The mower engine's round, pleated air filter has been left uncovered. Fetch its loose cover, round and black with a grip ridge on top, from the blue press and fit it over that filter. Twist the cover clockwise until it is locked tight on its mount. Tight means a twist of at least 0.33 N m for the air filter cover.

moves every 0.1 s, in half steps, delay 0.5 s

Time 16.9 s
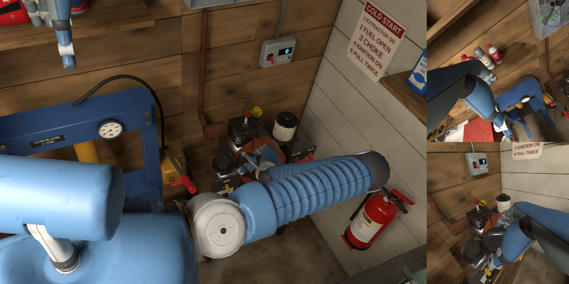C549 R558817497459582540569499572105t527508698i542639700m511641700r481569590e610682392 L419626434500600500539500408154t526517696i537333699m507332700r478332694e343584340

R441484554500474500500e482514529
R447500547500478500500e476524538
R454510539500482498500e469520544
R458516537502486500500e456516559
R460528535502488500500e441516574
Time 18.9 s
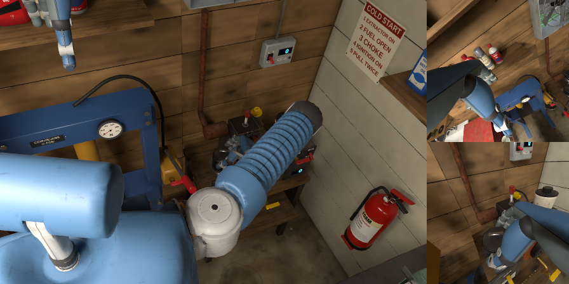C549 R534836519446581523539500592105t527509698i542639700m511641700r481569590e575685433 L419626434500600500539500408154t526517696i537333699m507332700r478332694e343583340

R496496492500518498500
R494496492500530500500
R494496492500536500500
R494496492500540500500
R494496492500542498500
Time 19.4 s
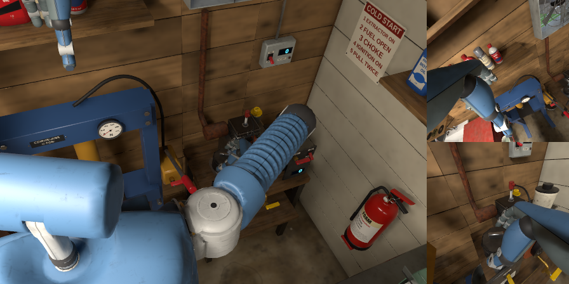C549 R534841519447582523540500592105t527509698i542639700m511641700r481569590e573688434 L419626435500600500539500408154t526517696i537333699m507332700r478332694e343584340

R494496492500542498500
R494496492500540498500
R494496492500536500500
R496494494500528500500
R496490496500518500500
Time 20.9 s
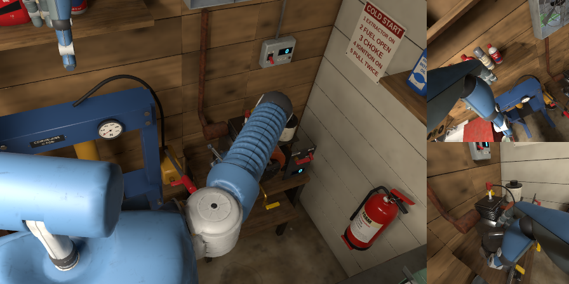C549 R533840519466582545580501559105t526509698i542639700m511641700r481569590e556686444 L419626435500600500539500408154t526517696i537333699m507332700r478332694e343583340

Rt500497500i500504500m500504500
Rt501493500i500508500m500507500r500498505
Rr500496510
Rm501503500r500496511
Rr500499509
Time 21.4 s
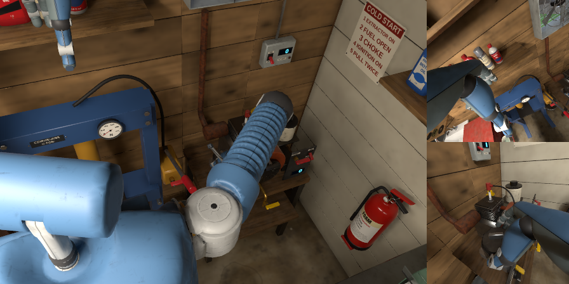C549 R534839518466582546580500559109t525507698i542641700m510643700r481569590e556686444 L419626434500600500539500408154t526517696i537333699m507332700r478332694e343583340

Rr500500507
R500492498502490500500
R502488500502476500500
R506484504500458500500r500500501
R508482503500446500500e572498461
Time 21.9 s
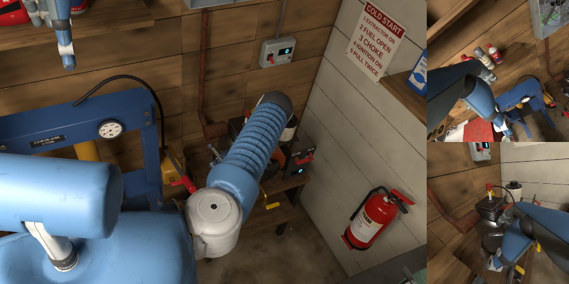C549 R534840519466582546580500559124t526500698i542649700m511650700r481564600e556686444 L419626435500600500539500408154t526517696i537333699m507332700r478332694e343584340

R510482503500440500500e585506451
R510486501500444500500e581516449
R510490499500450500500e561522458
R506492500502456500500e546528465
R506494500502460500500
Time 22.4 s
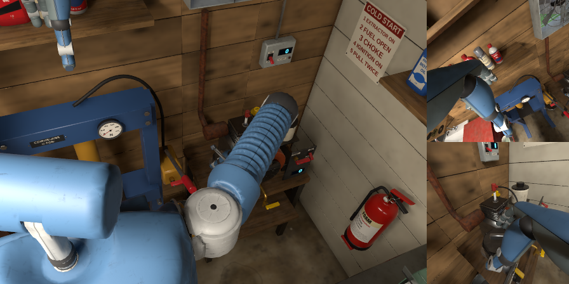C549 R533838519459582541571500571124t526500698i542649700m511650700r481565606e560685442 L418626435500600500539500408154t526517696i537333699m507332700r478332694e343583340

R506494502502462500500
R508496501502462500500e500528496
R508496501502464500500e475522516
R506498500502464500500e450518533
R500496502500462498500
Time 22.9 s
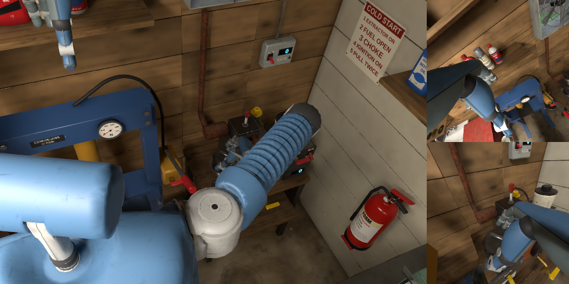C549 R533837520447582522538500592124t526500698i542649700m511650700r481565606e575686433 L419626435500600500539500408154t526517696i537333699m507332700r478332694e343584340

R496496502499448490500e405522558
R490492507501436478500
R484486507506430462500r500500501
R479480509513430447500
R476478506520434439500
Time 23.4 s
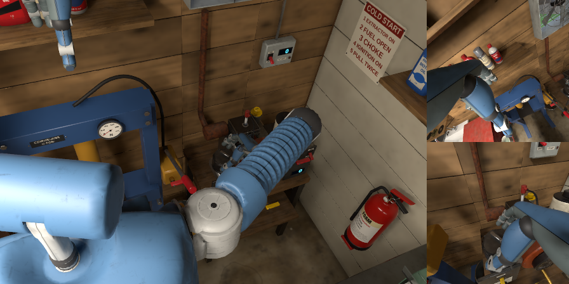C549 R535837520443582507511499599124t526500698i542649700m511650700r481565606e576689432 L419626435500600500539500408154t526517696i537333699m507332700r478332694e343584340

R478478499526436436500
R483486491528436442500e463454520
R487490489529432452500e475478514
R494494492524424470500e457514519
R498498494513418485500e436550526
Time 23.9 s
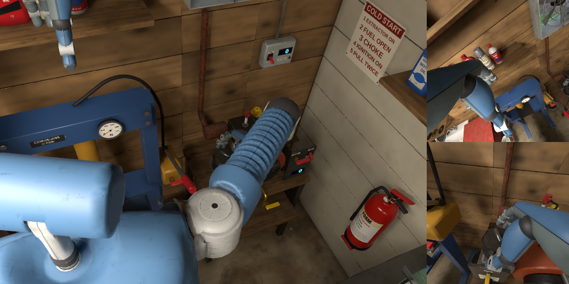C549 R534838520461591489469498595124t526500698i542649700m511650700r482565607e562689441 L419626435500600500539500408154t526517696i537333699m507332700r478332694e343584340

R500504496504418496500
R498512494498424500500
R496514492498436500500
R495512490498450500500
R495504490498470500500
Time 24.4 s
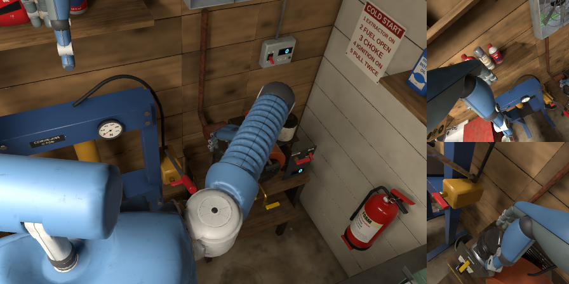C549 R533836520499600500427499568124t526500698i542649700m511650700r482565607e556677444 L419626434500600500539500408154t526517696i537333699m507332700r478332694e343584340

hold
hold
hold
hold
hold
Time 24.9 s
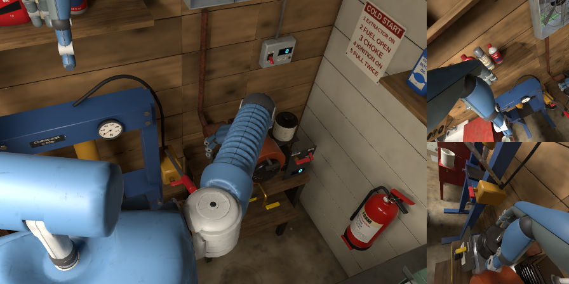C549 R533839520500600500403500525124t526500698i542649700m511650700r482565607e545692448 L418626435500600500539500408154t526517696i537333699m507332700r478332694e343584340

hold
hold
R498492494502500500500
hold
hold
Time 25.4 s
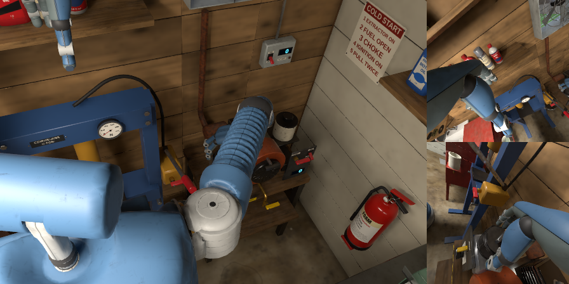C549 R533839520500600500402500522124t526500698i542649700m511650700r482565607e543695448 L419626434500600500539500408154t526517696i537333699m507332700r478332694e343584340

hold
hold
hold
Rt500508500i500491500m500491500
Rt500511500i500488500m500488500
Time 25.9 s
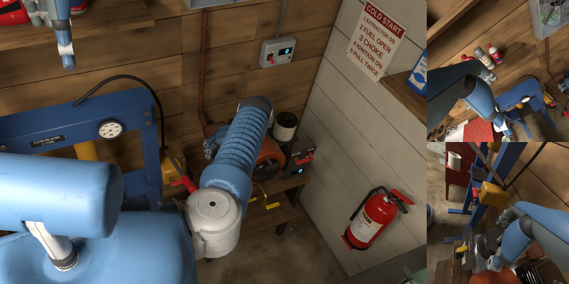C549 R533839520500600500402500522124t526500698i542649700m511650700r482565607e543694448 L419626435500600500539500408154t526517696i537333699m507332700r478332694e343584340

Rt500511500i500489500m500488500
Rt500509500m500500499
Rt500504500i500499500m500498499r500500499
Rt500513500i499495500m500493499r500500495
Rt501521500i499489500m500487499
Rt501523500i499488500r500500495
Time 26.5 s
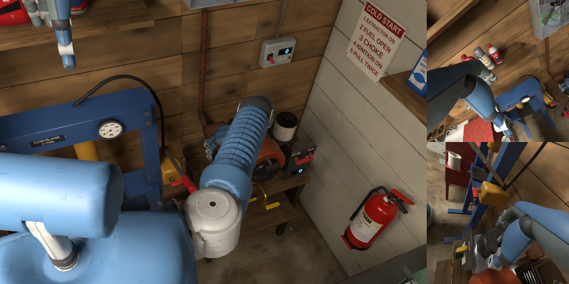C549 R533839520499600500402499522108t526507698i542640700m511641700r482565607e543694448 L419626435500600500539500408154t526517696i537333699m507332700r478332694e343584340

R498492496500514500500t501525500i499487500m500486499r500500495
R500492496500536500500t501525499i499487500
R500492498500564500500r500501495
R500494498502586500500r500501496e555432486
R500494496502592500500r500501496
R502492494500570500500r500501496
R502492494500544500500
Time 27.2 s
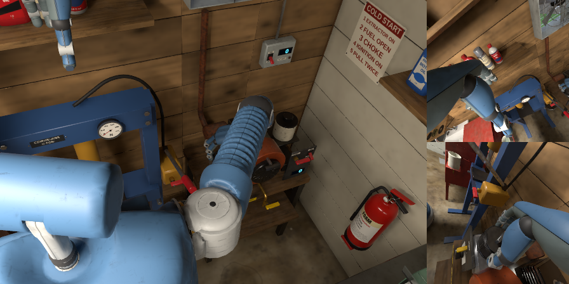C549 R533839520500600500403500523105t526509698i542638700m511640699r482565600e543694448 L419626435500600500539500408154t526517696i537333699m507332700r478332694e343584340

R502494496500524502500r500502497
R500494496500518500500
R502494496500518500500
R502494496500518500500
R502494496502518500500
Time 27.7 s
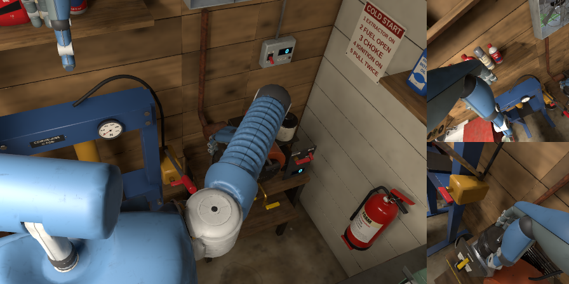C549 R533839520500600500428500570104t527509698i542638700m511640700r482566593e555679445 L419626434500600500539500408154t526517696i537333699m507332700r478332694e343584340

R502494496500518500500
R502492494500518500500
R502492496502520500500e525518484
R500492494502520500500e517514489
R495494490500518500500e488502507
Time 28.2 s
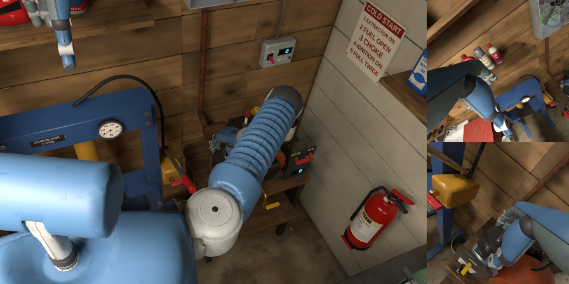C549 R533839520500600500441500581104t527509698i542638700m511640700r482568591e562678441 L419626435500600500539500408154t526517696i537333699m507332700r478332694e343584340

R496494492500518500500e459488525
R496494492500524498500e425476543 Le511504513
R496494494500532498500e389468557 Le511506511
R500494496500540496500
R500494498500542496500
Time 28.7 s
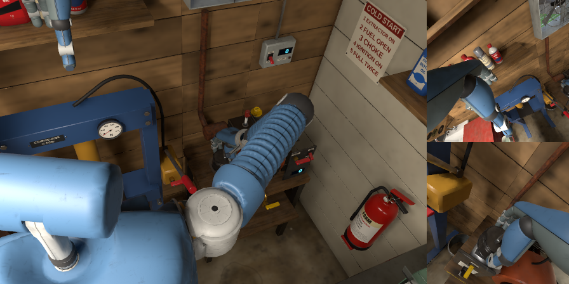C549 R533839520499600500453500588104t529509698i543638700m512640700r482568591e570680437 L419626435500600500539500408154t526517696i537333699m507332700r478332694e343584340

R502494498500544496500
R502494498500546496500
R502494498500554496500
R502494496500564496500
R502494496498570496500
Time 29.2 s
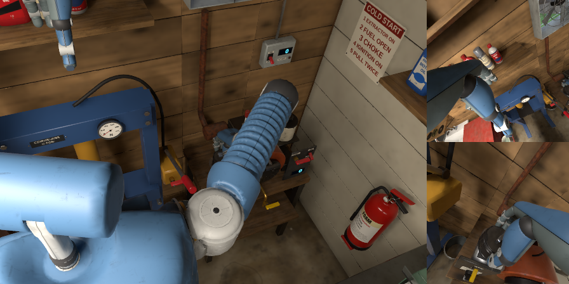C549 R532839520498600500471499596104t526509698i542638700m511640700r482568591e555673445 L419626435500600500539500408154t526517696i537333699m507332700r478332694e343583339

R502494496498572496500
R502494496498568494500
R502494496498566494500
R504494496498564494500
R504494496498560496500
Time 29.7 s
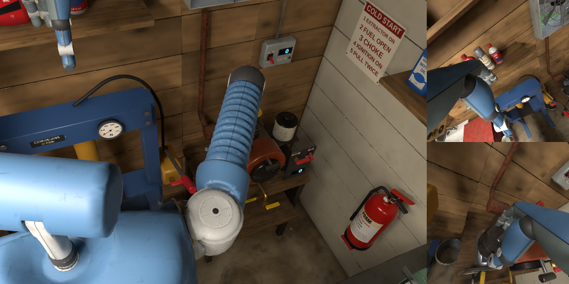C549 R532839520498600501508500600104t527509698i542638700m511640700r482568591e531669452 L419626435500600500539500408154t526517696i537333699m507332700r478332694e343583339

R504494494498552496500
R504494494498546496500t497525499r500501499
R504494494498544496500
R502494496498544496500e322662405
R500494496500544496500t495526499
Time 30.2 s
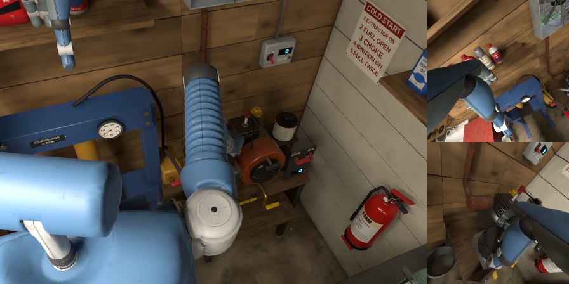C549 R533840520499600501555500583104t529509698i543638700m512640700r482568591e498672454 L418626435500600500539500408154t526517696i537333699m507332700r478332694e344583339

R498494494500550496500
R500494494500558496500
R500494494500564498500
R500494494498568498500e525592480
R499494492498568498500
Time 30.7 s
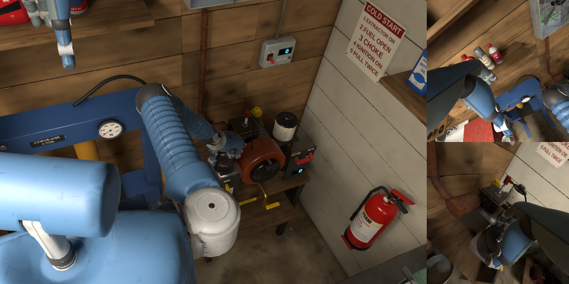C549 R533840520498600500581501558104t530508698i543637700m511638699r481569590e464688444 L418626435500600500539500408154t526517696i537333699m507332700r478332694e344583340

R501494492498552498500
hold
R501494492500510500500
hold
hold
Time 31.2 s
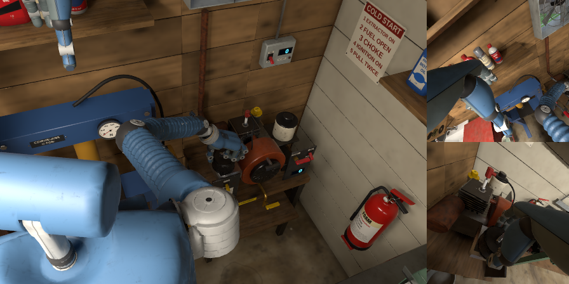C549 R533840520500600501598500519104t527508698i543637700m511639700r481569590e451713431 L419626435500600500539500408154t526517696i537333699m507332700r478332694e344583340

hold
Rt499517500i498492500m500492499
Rt500504500i500498500m500498500
Rt500499500i500501500m500501500
Rt500498500i500503500m500503500
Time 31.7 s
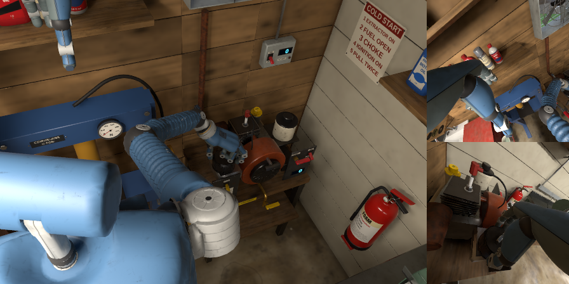C549 R533840520500600500600500495104t527508698i543637700m511639700r481569590e456718432 L419626435500600500539500408154t526517696i537333699m507332700r478332694e344583339

Rt499497500i500504500m500504500
Rt499496500i500507500m500506500r500499502
Rt499494500i499508500m500507500r500498508
Rt499496500r500495510
Rt499499500r500496511
Rr500499508
R498494496500492500500t500502500r500500506
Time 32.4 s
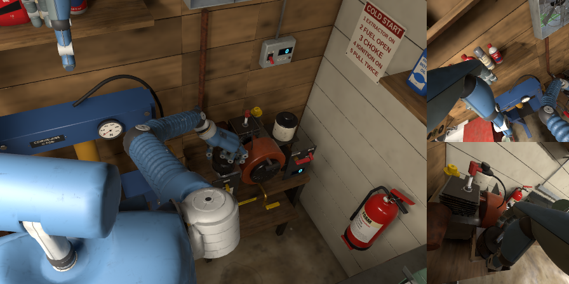C549 R533839520500600500600500495112t527504698i543641700m511643700r481569590e456717432 L419626434500600500539500408154t526517696i537333699m507332700r478332694e344583339

R498494496500472500500t500501500
R498494496500452500500r500500502
R500494496500438500500
R500492494502432500500e487444515
R502492496502432500500e515416539
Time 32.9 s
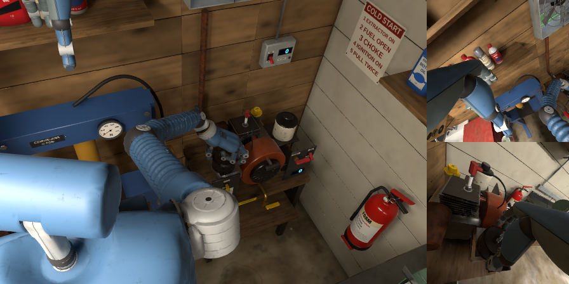C549 R533840520500600500600499496123t526500698i542648700m511648700r482564604e456718432 L419626435500600500539500408154t526517696i537333699m507332700r478332694e344583340

R502492496502436498500e546396559
R504494496500442498500e587382575
R502494494500446498500
R500492496498450500500
R496492496498450504500
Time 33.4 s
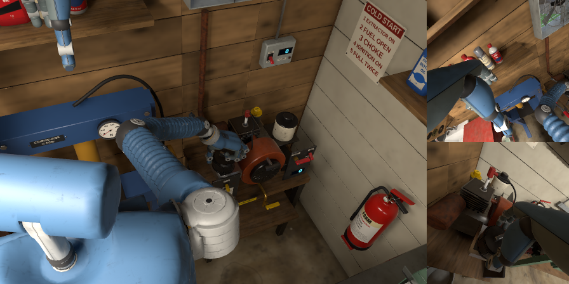C549 R533840520499600500594501533122t526501698i542648700m511649700r482565606e451711432 L418626434500600500539500408154t526517696i537333699m507332700r478332694e344583340

R496492498498446504500
R496494498498440506500
R496494500498434506500
R496494500498430506500
R498494498500430506500
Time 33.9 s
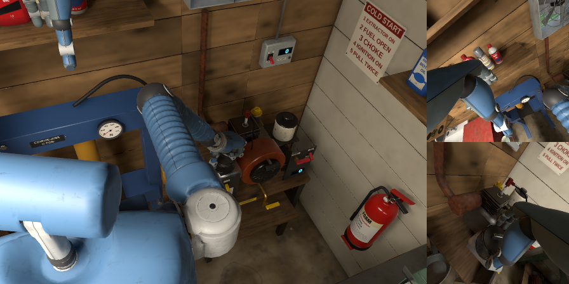C549 R534840519503600500572498569122t526501698i542648700m511649700r482565606e468685446 L419626435500600500539500408154t526517696i537333699m507332700r478332694e344583340

R500494496500428506500
R502496494498428506500
R502494496498436506500
R504494496500448506500
R504494496500460506500
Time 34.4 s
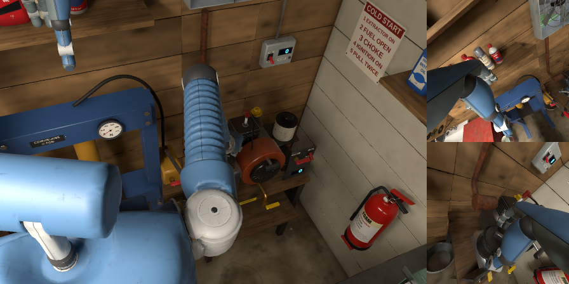C549 R533840520503600500534499594122t526501698i542648700m511649700r482565606e501672454 L419626435500600500539500408154t526517696i537333699m507332700r478332694e343583339

R504496494500466506500
R502496494500470504500
R504496494500470504500
R501496492500470504500
R503496492500470502500
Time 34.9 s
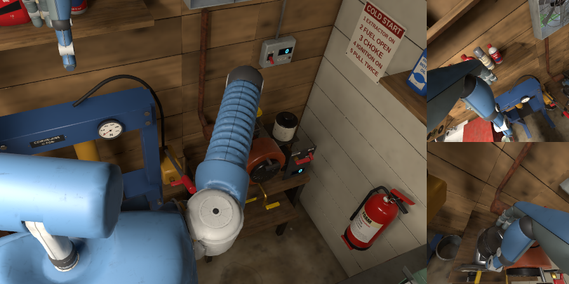C549 R532839520502600500487500599122t526501698i542648700m511649700r482565606e532670452 L419626435500600500539500408154t526517696i537333699m507332700r478332694e343583339

R505496492502470502500e588548458
R506494494502474502500e560542470
R508496494502476502500
R505498492500478502500
R503498492500476502500
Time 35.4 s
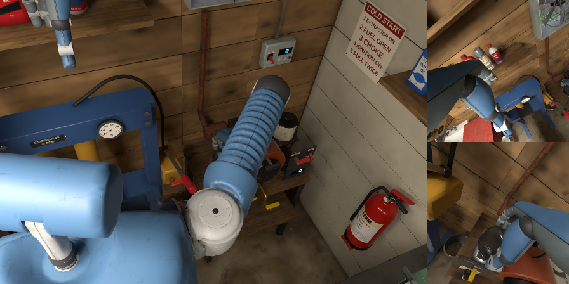C549 R532839520501600499464501593122t526501698i542648700m511649700r482565606e552673446 L419626435500600500539500408154t526517696i537333699m507332700r478332694e343583339

R501498492500476502500
R497496492500476500500
R500498494500476498500
R500496494500476498500
R502496494500476498500
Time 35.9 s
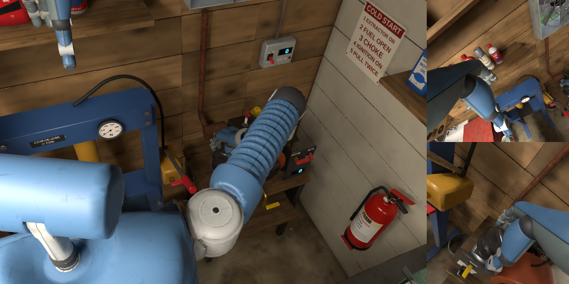C549 R533839520500600500446500584122t526501698i542648700m511649700r482565606e564678441 L419626435500600500539500408154t526517696i537333699m507332700r478332694e343584339

R500496496500462498500
R500496498500436498500e433568522
R498496498500418500500
R498498494498414498500
R499498490498432498500
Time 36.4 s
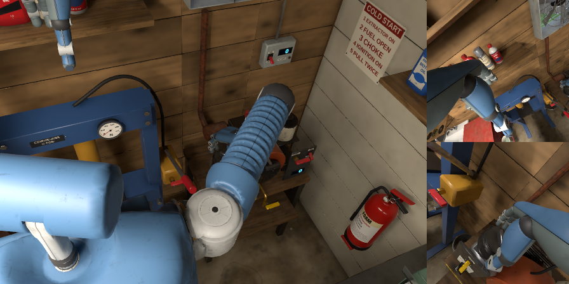C549 R533839520500600501432499573122t526501698i542648700m511649700r482565606e556678444 L418626435500600500539500408154t526517696i537333699m507332700r478332694e343584339

R497498492498460498500
hold
hold
hold
hold
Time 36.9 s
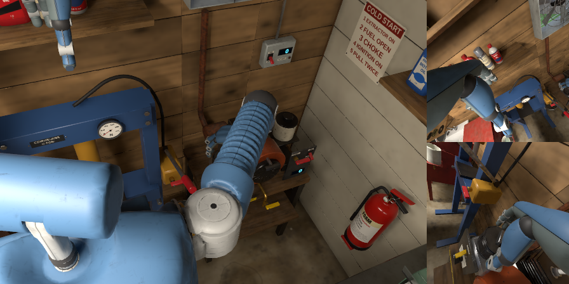C549 R533839520499600501406499533122t526501698i542648700m511649700r482565606e546689448 L419626435500600500539500408154t526517696i537333699m507332700r478332694e343583339

R498494496t500503500i500497500m500497500
Rt500511500i500489500m500489500
Rt500511500i500489500m500488500
Rt500511500i500490500m500490500
Rt500502500i499500500m500501499r500500499
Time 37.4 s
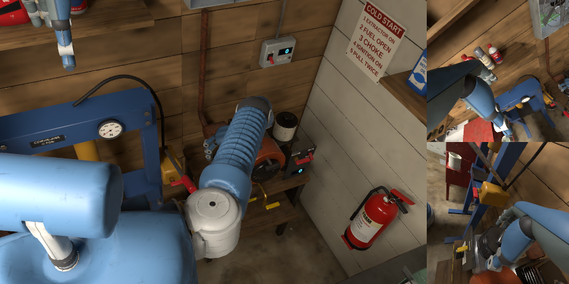C549 R533840520499600500402499521122t526501698i542648700m511649700r482565606e542695448 L419626434500600500539500408154t526517696i537333699m507332700r478332694e343583339

Rt500511500i499496500m500498499r500500496
Rt501520500i499492500m500493499r500500495
Rt501521500i499490500m500491499r500500495
R498492496500502500500t501524499i499485500m499486499r500500495
R498494496502522500500r500501495
R498494498502546500500r500501496
